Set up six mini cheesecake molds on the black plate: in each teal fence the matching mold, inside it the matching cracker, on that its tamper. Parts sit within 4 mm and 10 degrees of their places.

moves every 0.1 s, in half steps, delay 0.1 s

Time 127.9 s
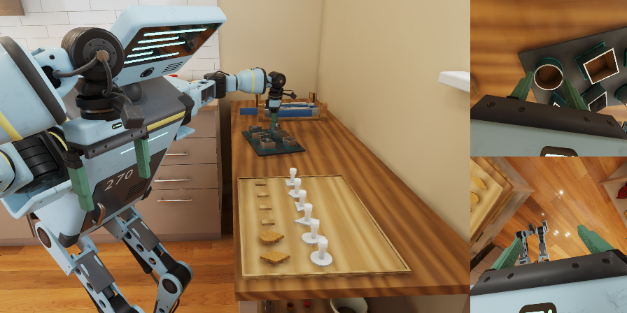C523 R447569368501600500450500414110e387544330 L545628628500600500475500403058e476572595

L500486500
L500468494
L497448475e483498505
L494438453e475498508
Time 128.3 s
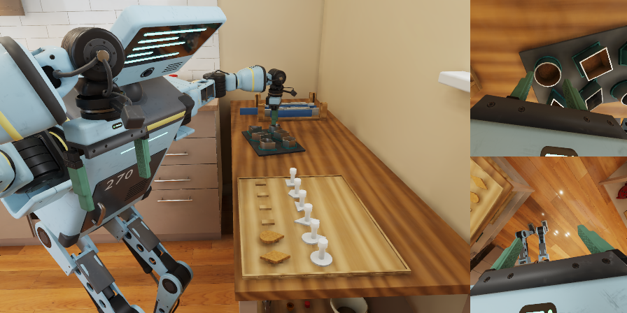C523 R447569368501600500450500414110e387544330 L545624627500600500475500403058e475571595

L490446426e468496511
L486462404500500500503
L485478392
L485492390498498501500
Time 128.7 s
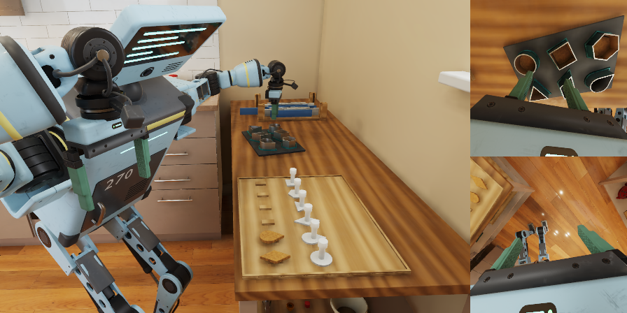C523 R447569368501600500450500414110e387544330 L542613607500600501475501403061e466570597

L486498387e486504503
L486500387e490506502
L486502387497498499500e498506501
L486502387e510506498
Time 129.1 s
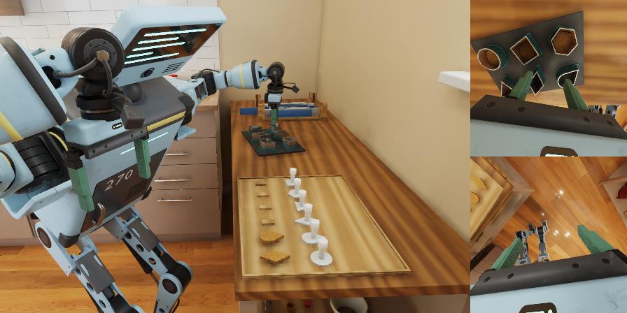C523 R447569368501600500450500414110e387544330 L539612586500600501476501403061e464571598

L486502387496498501500
L486502387
L485502386498498501500
L485500386
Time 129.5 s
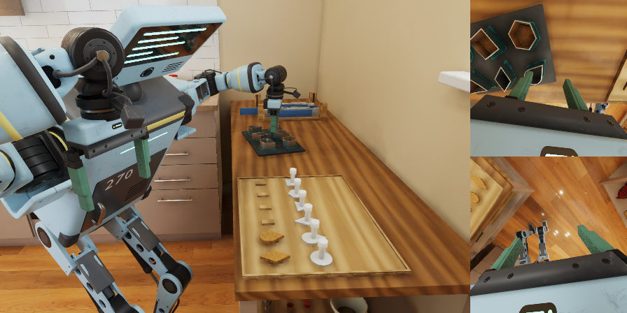C523 R447569368501600500450500414110e387544330 L536612562500600501477500403061e467571597

L484500388498498501500e552508484
L485502390
L486502387
L484500388498498501500
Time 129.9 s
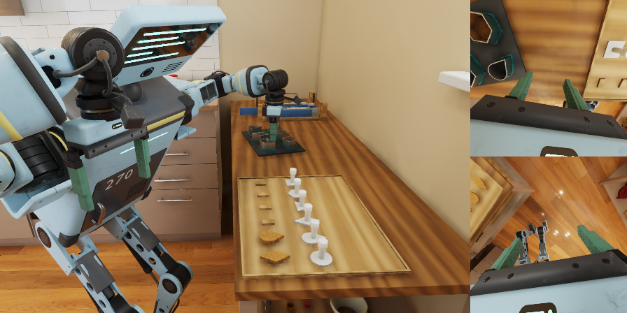C523 R447569369501600500450500414110e387544330 L532613538500600501479501402061e478572594

L484500388
L485500390
L485500390500498500500
L485500390
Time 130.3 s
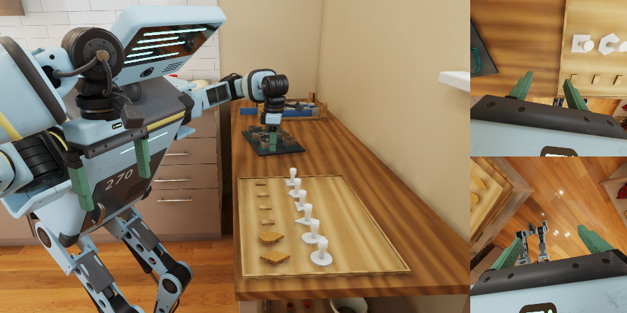C523 R447569369501600500450500414110e387544330 L529612514500600500480500402061e495573585

L485500390498498501500e580504425
L485500390498498501500
L485500390
L484502388
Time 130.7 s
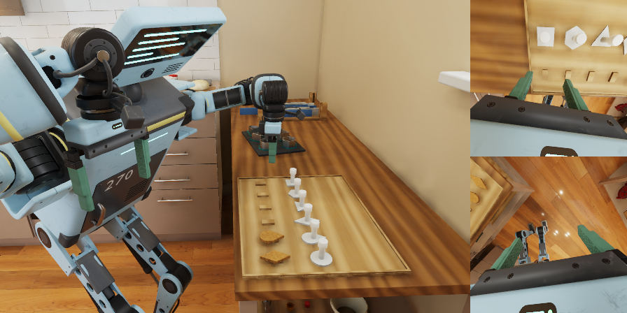C523 R447569369501600500450500414110e387544330 L525612488500600500481500402061e517575562

L485500390498498501500
L485500390
L485500390499498498500e539496390
L485500390499498498500e529490388
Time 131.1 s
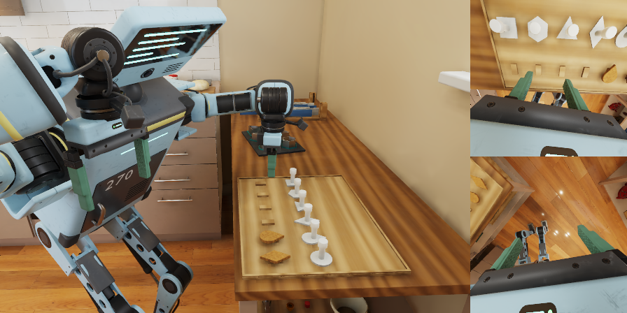C523 R447569368501600500450500414110e387544330 L522612467499600500482500402061e526576545

L483502391
L484506393
L485512392
L486520394
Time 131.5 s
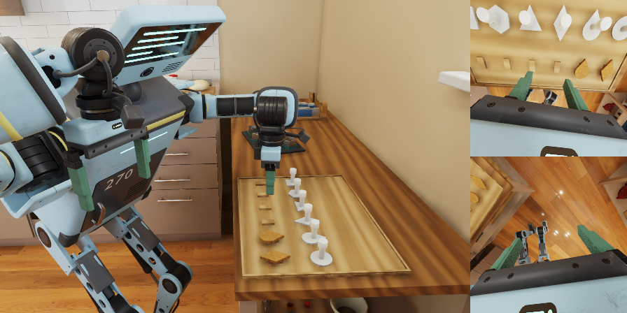C523 R447569368501600500450500414110e387544330 L518614440500600500483500401061e531575514

L487534406
L488542421
L493538449
L498526473
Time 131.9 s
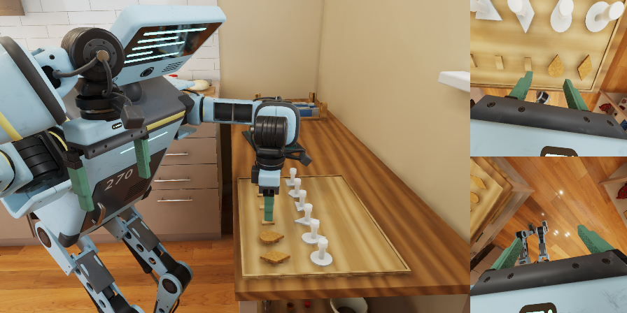C523 R447569368501600500450500414110e387544330 L515620424500600501483501401061e529577500

L500512489
L500504496
hold
hold
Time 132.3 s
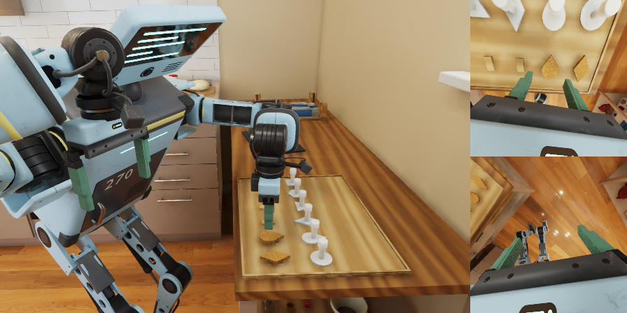C523 R447569368501600500450500414110e387544330 L515623421500600500483500401061e528579497

hold
L499512498500500500497
L498526494500502500496
L498544494500504500500
L499554496500504500500
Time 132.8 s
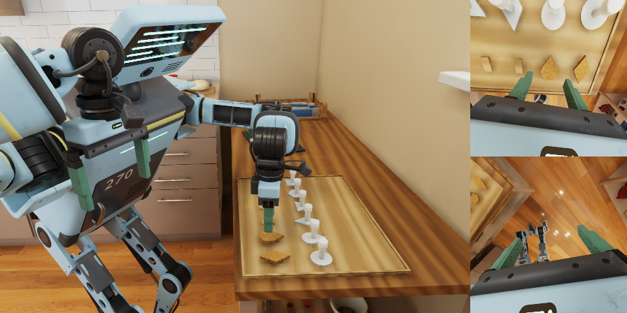C523 R447569368501600500450500414110e387544330 L515627421500600500482500402061e528582496

L499548498
L500532500
L498516501500502500497
L500504500
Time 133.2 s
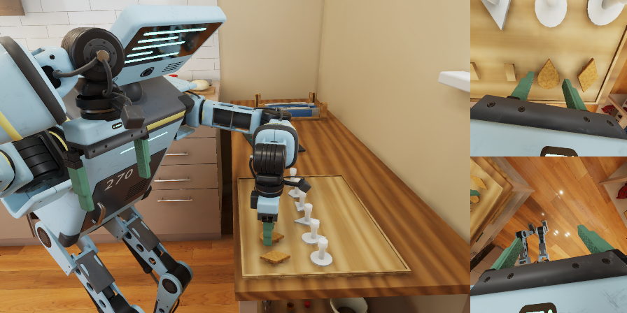C523 R447569368501600500450500414110e387544330 L515635420500600500481500402057e528586497

hold
L500498500500498500497
hold
L500500500500500500497
